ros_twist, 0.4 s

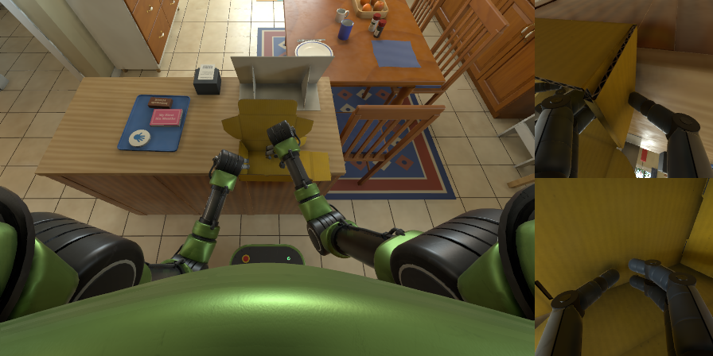R 554 -28 844, 23 37 -90, -1 93 38, 11, tips 0 -14 145, 12 14 147, -12 14 147. L 504 115 860, 44 -32 -84, 17 95 -27, 17, tips 0 13 142, 12 -23 146, -12 -19 146. Base. Head 0 66. Camera 89 0 1636, 41 0 -91, 0 -100 0

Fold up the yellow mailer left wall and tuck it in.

right_twist: {linear: {x: -0.001, y: 0.000, z: 0.001}, angular: {x: 0.00, y: 0.00, z: 0.00}}
right_gripper: {position: 0.041}
right_thumb: {thumb_x: 0.000, thumb_y: 0.000, thumb_z: 0.000}
right_index: {index_x: 0.000, index_y: 0.000, index_z: 0.000}
right_middle: {middle_x: 0.000, middle_y: 0.000, middle_z: 0.000}
left_twist: {linear: {x: -0.001, y: -0.009, z: -0.012}, angular: {x: -0.56, y: 0.09, z: 0.12}}
left_gripper: {position: 0.025}
left_thumb: {thumb_x: 0.000, thumb_y: 0.032, thumb_z: 0.008}
left_index: {index_x: 0.000, index_y: -0.036, index_z: 0.006}
left_middle: {middle_x: 0.000, middle_y: -0.036, middle_z: 0.007}
cmd_vel: {linear: {x: 0.000, y: 0.000}, angular: {z: 0.002}}
head: {pan: 0.00, tilt: 0.00}
